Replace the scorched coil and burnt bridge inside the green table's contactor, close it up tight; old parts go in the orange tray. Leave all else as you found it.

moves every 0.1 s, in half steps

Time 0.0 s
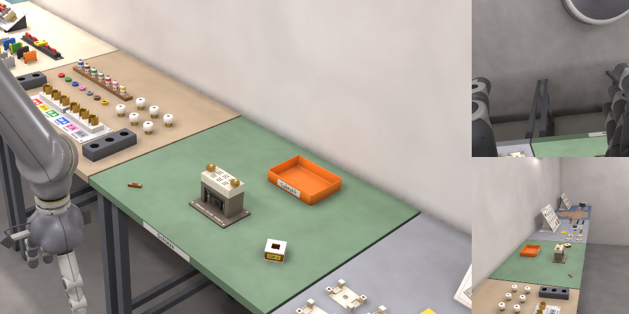C531 R428722494500600500447500585152t500408676i530590678m500590678r470590678e370573499

hold
B502500499
B509500497
B518500493
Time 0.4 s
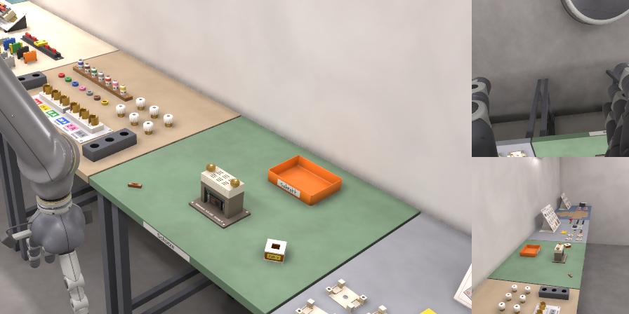C531 R430722494500600500447500585152t500408676i530590678m500590678r470590678e372573500

B527500489
B536500486
B543499484
B550499481
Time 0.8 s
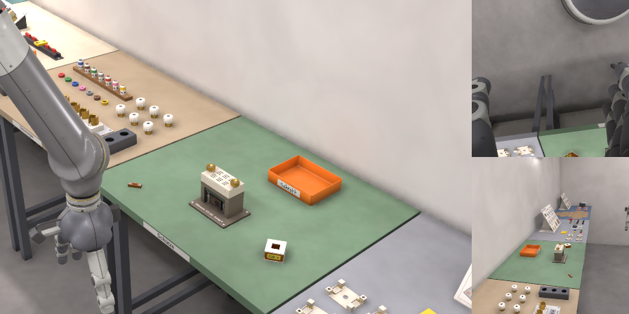C531 R444722497500600500452500587152t500408676i530590678m500590678r470590678e384573505

B555499480
B560499478
B564499476
B567498475
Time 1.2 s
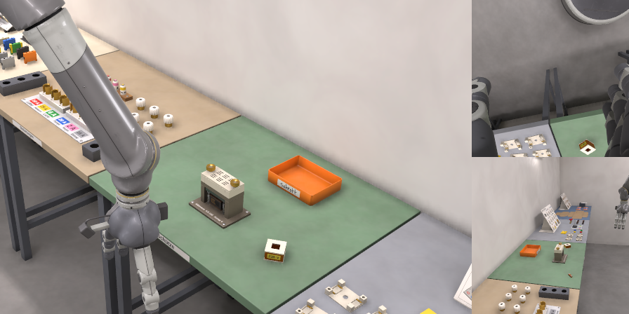C531 R466722501500600500458500591152t500408676i530590678m500590678r470590678e406573512

B568498474
R499500498 B568498476
B566498477
B564498477
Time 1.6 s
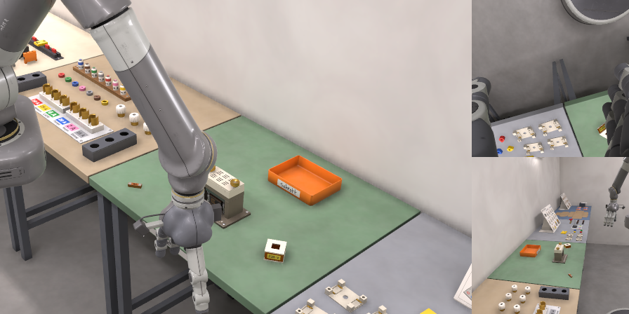C531 R490722503500600500465500594152t500408676i530590678m500590678r470590678e432573519

B561499478
B556499480
B551499481
B545499483
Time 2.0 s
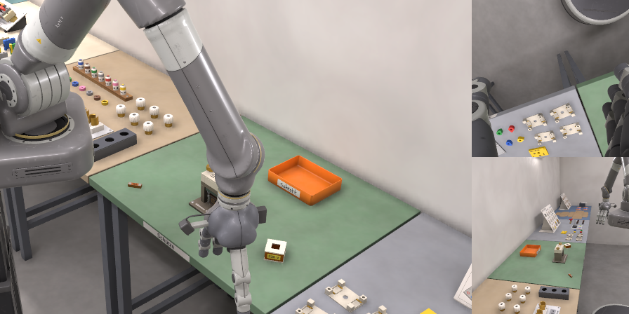C531 R510722503500600500471500596152t500408676i530590678m500590678r470590678e454573523

R500500500 B537499486
B529499490
B520500494
B511500497
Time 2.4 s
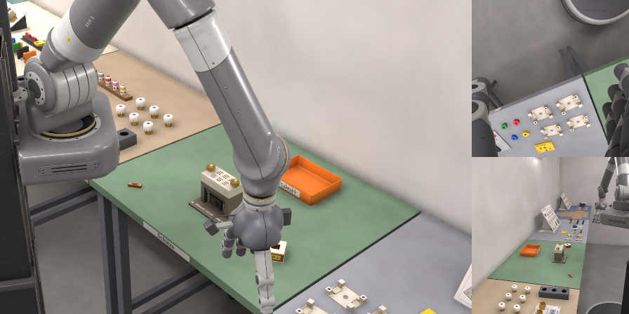C531 R520722503500600500474500596152t500408676i530590678m500590678r470590678e466573525

hold
hold
hold
hold
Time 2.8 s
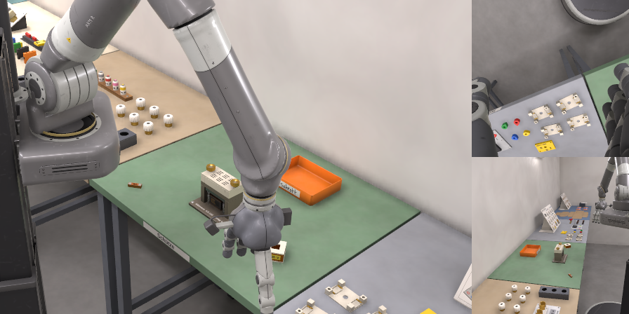C531 R520722503500600500474500597152t500408676i530590678m500590678r470590678e466573525

hold
R499478504500504500500 B500500500
R497460516500512500500t500504500i500496500m500496500r500496500
R490460546500534500500t500512500i500488500m500488500r500488500
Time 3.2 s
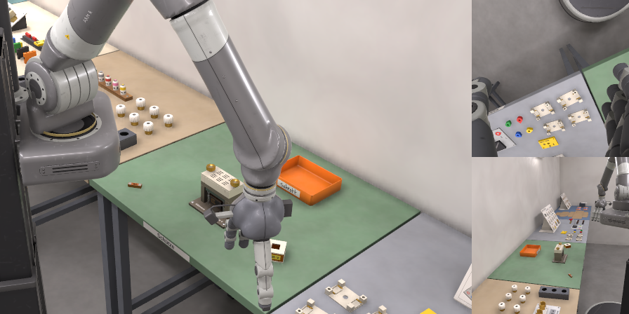C531 R520717506500600500482500598152t500410676i530587679m500587679r470587679e464570527

R486474577500556500500i500489500m500489500r500489500
R484490596500570500500t500510499i500490499m500490499r500490499
R483502601500576500500t500508499i500490499m500490499r500490499
R481508601501578502500t500507500i500489500m500489500r500489500
